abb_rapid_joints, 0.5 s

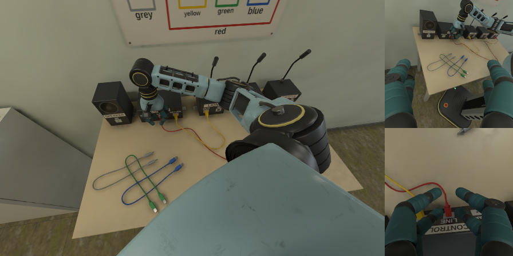R joints 48 41 -48 99 65 -105 -2, 472 -206 90, -5 4 -100, 70 71 -1, 20, tips 18 -18 131, 19 18 131, -19 18 131, -19 -18 131. L joints 88 119 -71 126 -26 73 -132, 325 296 361, 31 -81 -49, -81 -49 31, 112, tips 19 66 131, 19 -66 131, -19 -66 131, -19 66 131. Torso joints 650. Base. Head -45 56. Camera 102 -49 578, 39 -40 -83, -71 -71 0
T_ROB_R: MoveAbsJ [48.4,41.0,-48.0,99.3,64.8,-105.3,-1.7], vmax, fine, tool0;
T_ROB_R: g_MoveTo 19.8;
T_ROB_R: Set_thumb [18.4,-18.2,131.0];
T_ROB_R: Set_index [18.6,17.8,130.7];
T_ROB_R: Set_middle [-18.6,18.3,131.1];
T_ROB_R: Set_ring [-18.6,-18.1,130.9];
T_ROB_L: MoveAbsJ [88.4,119.0,-70.5,125.6,-26.0,73.2,-131.9], vmax, fine, tool0;
T_ROB_L: g_MoveTo 111.7;
T_ROB_L: Set_thumb [18.6,66.1,131.0];
T_ROB_L: Set_index [18.6,-66.2,131.0];
T_ROB_L: Set_middle [-18.6,-66.2,131.0];
T_ROB_L: Set_ring [-18.6,66.2,131.0];
Set_torso [650.2];
Set_base [0.0,0.0,0.0];
Set_head [-45.1,56.0];

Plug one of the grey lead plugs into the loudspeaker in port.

T_ROB_R: MoveAbsJ [49.7,41.3,-49.3,99.5,66.0,-105.3,0.5], vmax, fine, tool0;
T_ROB_R: g_MoveTo 37.4;
T_ROB_R: Set_thumb [18.4,-32.2,135.0];
T_ROB_R: Set_index [18.6,31.8,134.7];
T_ROB_R: Set_middle [-18.6,32.3,135.1];
T_ROB_R: Set_ring [-18.6,-32.1,134.9];
Set_base [0.1,-0.1,0.0];
